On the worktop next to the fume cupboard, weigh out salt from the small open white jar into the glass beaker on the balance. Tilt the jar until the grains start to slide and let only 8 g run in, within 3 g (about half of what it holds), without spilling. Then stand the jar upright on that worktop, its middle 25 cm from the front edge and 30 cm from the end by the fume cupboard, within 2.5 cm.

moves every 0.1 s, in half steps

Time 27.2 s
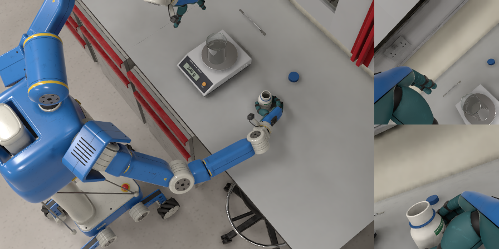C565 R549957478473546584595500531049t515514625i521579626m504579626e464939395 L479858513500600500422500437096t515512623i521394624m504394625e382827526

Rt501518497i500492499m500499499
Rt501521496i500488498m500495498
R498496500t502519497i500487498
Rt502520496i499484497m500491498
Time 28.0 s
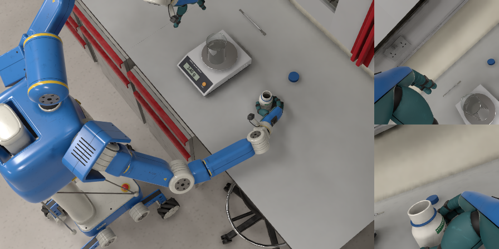C565 R549957478473546584595500531046t516518624i521579625m504580625e464939395 L479858513500600500422500437096t515512623i521394624m504394625e382827526

hold
R496478501
R495460503
R492440507498500498500
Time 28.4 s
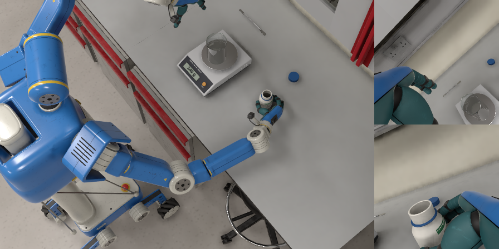C565 R549954478473546584595500531046t516518624i521579625m504580625e464938394 L479858513500600500422500437096t515512623i521394624m504394625e382827526

R490430510497500493500
R486420517498498483500
R479412528495496476500
R473410539494494470500
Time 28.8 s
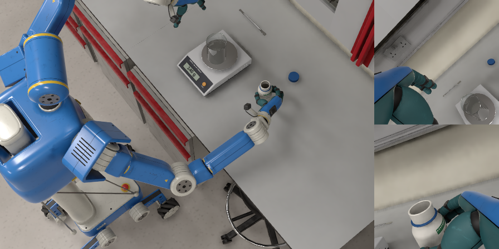C565 R547939482477551583594491532046t516518624i521579625m504580625e466936392 L479858513500600500422500437096t515512623i521394624m504394625e382827526

R467410546493494466500
R464418553494494462500
R463428555492496461500
R461436559492494461500
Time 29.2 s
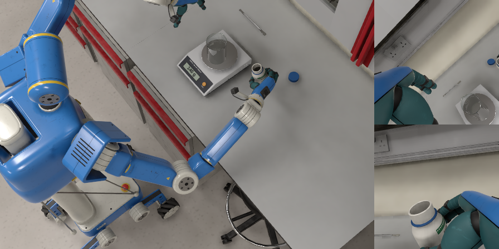C565 R542924492488560579588470536046t516518624i521579625m504580625e468934393 L479858513500600500422500437096t515512623i521394624m504394625e382827526

R461444559494494464500
R461454559494494464500
R461458559494494464500
R459464557492496463500
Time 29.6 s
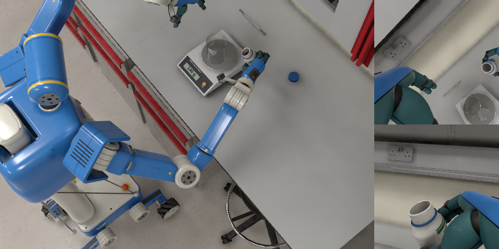C565 R535915503501565576576451542046t516518624i521579625m504580625e469932398 L479858513500600500422500437096t515512623i521394624m504394625e382827526

R461466555492496463500
R462474553494494464500
R464478552494494464500
R468486542493496468500
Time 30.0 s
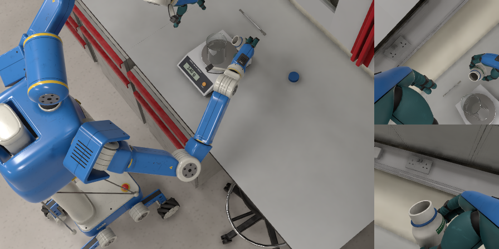C565 R529910514515567572560436547046t516518624i521579625m504580625e470932404 L479858513500600500422500437096t515512623i521394624m504394625e382827526

R473486539494496472500
R477490532495496476500
R480494526496496479500
R484494519496498481500
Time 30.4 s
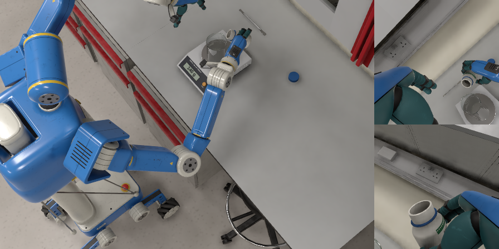C565 R525908521525566570547428551046t516518624i521579625m504580625e469932408 L479858513500600500422500437096t515512623i521394624m504394625e382827526

R486496515497498485500
R490494510
hold
hold
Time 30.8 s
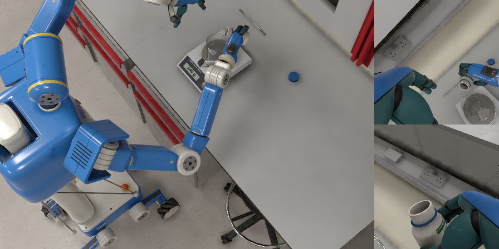C565 R523908523529565570542426552046t516518624i521579625m504580625e469932409 L479858513500600500422500437096t515512623i521394624m504394625e382827526

hold
hold
hold
hold
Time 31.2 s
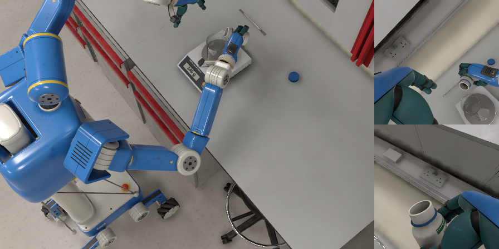C565 R523908523529566570542426552046t516518624i521579625m504580625e469932409 L479858513500600500422500437096t515512623i521394624m504394625e382827526

hold
hold
hold
hold
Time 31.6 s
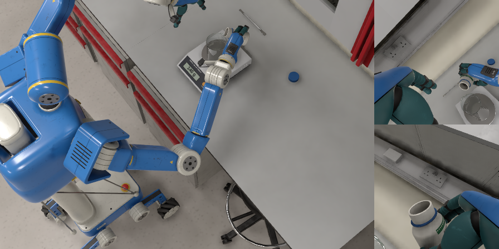C565 R523908523529566570542426552046t516518624i521579625m504580625e469932409 L479858513500600500422500437096t515512623i521394624m504394625e382827526

R494496501498500491500
R492498500498500483500
R487498501497500475500
R485496501496500471500
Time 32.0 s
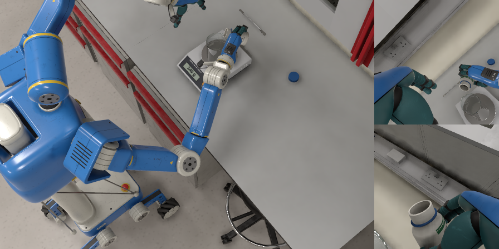C565 R523908523535563569534423553046t516518624i521579625m504580625e469933408 L479858513500600500422500437096t515512623i521394624m504394625e382827526

R481496502495500466500
R481498502496500462500
R479498502496500460500
R479496502494500460500
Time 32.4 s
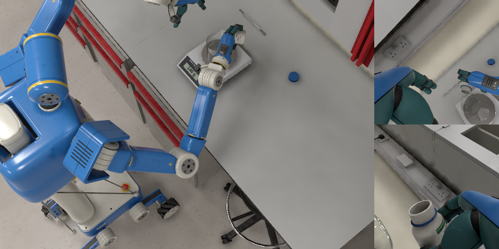C565 R520908523551554567514418556046t516518624i521579625m504580625e467935406 L479858513500600500422500437096t515512623i521394624m504394625e382827526

R481496502494500460500
R483496502494500460500
R483496502496500460500
R481494502496500460500
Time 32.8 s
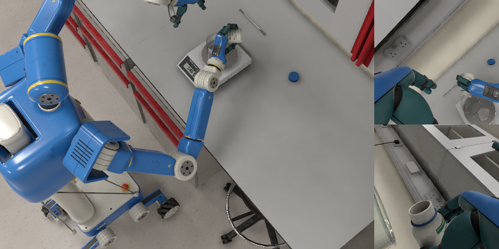C565 R518907524563543565494419559046t516518624i521579625m504580625e465937405 L479858513500600500422500437096t515512623i521394624m504394625e382827526

R479494502496500462500
R479492502494500462500
R481492502496500464500
R485492503495500466500
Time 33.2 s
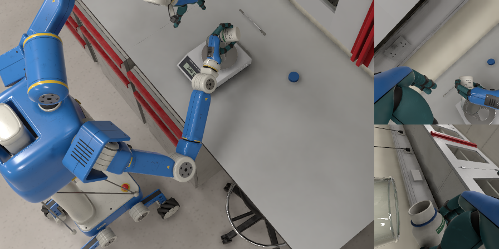C565 R515906524573525564471427561046t516518624i521579625m504580625e464939404 L479858513500600500422500437096t515512623i521394624m504394625e382827526

R485492503497500469500
R485492501496500472500
R485494501497500475500
R487492501497500477500
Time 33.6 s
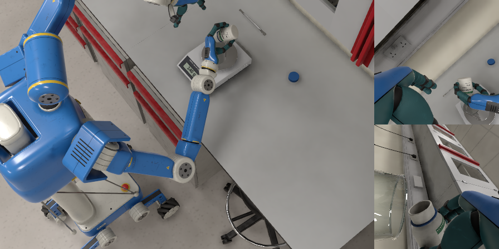C565 R513905524577511563457436563046t516518624i521579625m504580625e463940403 L479858513500600500422500437096t515512623i521394624m504394625e382827526

R489492502498500481500
R490492500498500483500
R490494500499500485500
R492496500498500489500
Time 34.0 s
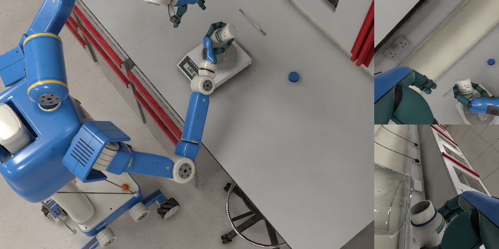C565 R511904524577502563449443564046t516518624i521579625m504580625e463940403 L479858513500600500422500437096t515512623i521394624m504394625e382827526

hold
hold
hold
hold
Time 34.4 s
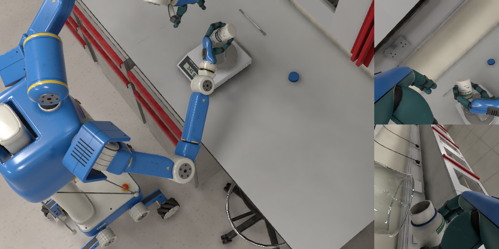C565 R511904524577501563448444565046t516518624i521579625m504580625e463940403 L479858513500600500422500437096t515512623i521394624m504394625e382827526

R496496499500500498500
hold
hold
R498496502
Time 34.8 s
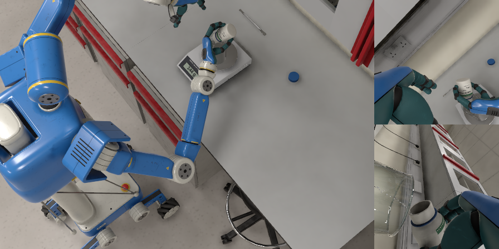C565 R511904524577501563448444564046t516518624i521579625m504580625e463940403 L479858513500600500422500437096t515512623i521394624m504394625e382827526

hold
hold
hold
hold
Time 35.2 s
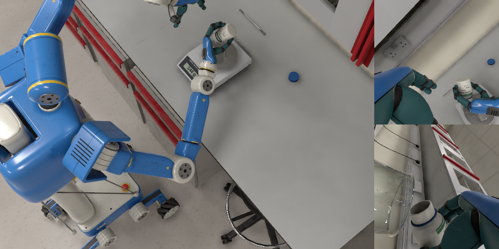C565 R511904525577501563448444564046t516518624i521579625m504580625e463940403 L479858513500600500422500437096t515512623i521394624m504394625e382827526

R496496499
hold
hold
hold
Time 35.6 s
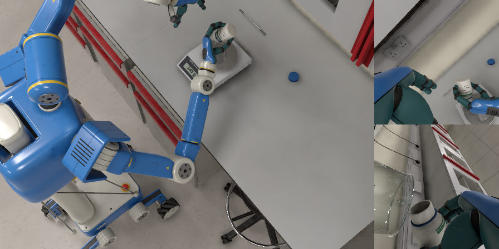C565 R511903525577501563448444564046t516518624i521579625m504580625e463940403 L479858513500600500422500437096t515512623i521394624m504394625e382827526

hold
hold
hold
hold
